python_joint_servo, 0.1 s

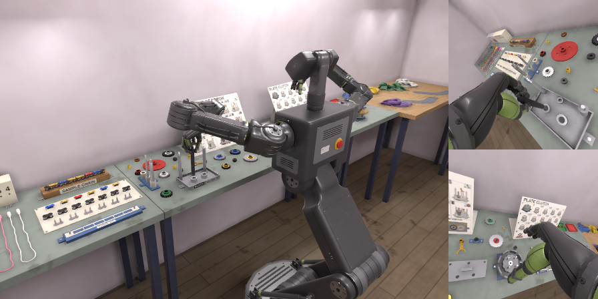R joints 93 78 -56 105 73 -96 55, 457 -431 323, 9 15 -98, 86 -51 0, 96, tips 15 -12 123, 21 106 124, 4 106 125, -13 107 122, -28 104 102. L joints 118 51 -117 121 72 -100 125, 440 289 167, -1 2 -100, -50 -87 -1, 8, tips 14 -34 124, 24 -57 125, 5 -57 125, -10 -42 56, -22 -42 51. Torso joints 391. Base. Camera -664 983 769, 71 -57 -42, -62 -78 -1
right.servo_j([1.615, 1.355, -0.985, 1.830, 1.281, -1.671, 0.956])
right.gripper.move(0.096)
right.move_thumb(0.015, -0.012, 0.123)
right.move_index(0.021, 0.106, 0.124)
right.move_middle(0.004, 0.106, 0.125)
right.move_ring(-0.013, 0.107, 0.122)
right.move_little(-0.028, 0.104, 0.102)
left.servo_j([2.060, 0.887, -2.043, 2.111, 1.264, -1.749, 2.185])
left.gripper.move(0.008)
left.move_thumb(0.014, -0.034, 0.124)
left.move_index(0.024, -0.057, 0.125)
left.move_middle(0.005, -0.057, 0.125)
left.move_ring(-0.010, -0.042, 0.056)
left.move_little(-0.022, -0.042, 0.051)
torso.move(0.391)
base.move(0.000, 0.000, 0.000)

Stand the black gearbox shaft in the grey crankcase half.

right.servo_j([1.615, 1.356, -0.985, 1.831, 1.282, -1.671, 0.956])
left.servo_j([2.018, 0.885, -2.063, 2.116, 1.224, -1.724, 2.213])
left.gripper.move(0.000)
left.move_thumb(0.015, -0.052, 0.118)
left.move_index(0.021, -0.046, 0.120)
left.move_middle(0.005, -0.047, 0.120)
left.move_ring(-0.011, -0.043, 0.056)
left.move_little(-0.021, -0.042, 0.051)
